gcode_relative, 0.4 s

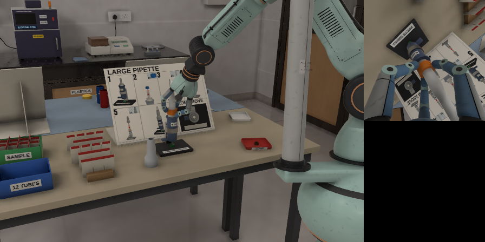R 296 496 155, 33 33 -88, 63 62 47, 33, tips 0 -22 146, 23 13 146, -22 13 146. Base. Camera -902 531 555, 94 -5 -35, -5 -100 1

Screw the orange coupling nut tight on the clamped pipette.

G91 G1 X-0.3 Y3.5 Z-0.8 A0.2 B0.0 C-33.8 S17.5
M100 (thumb) 0.0 1.7 -0.1
M100 (index) -0.2 -0.9 -0.9
M100 (middle) 0.9 0.1 0.0
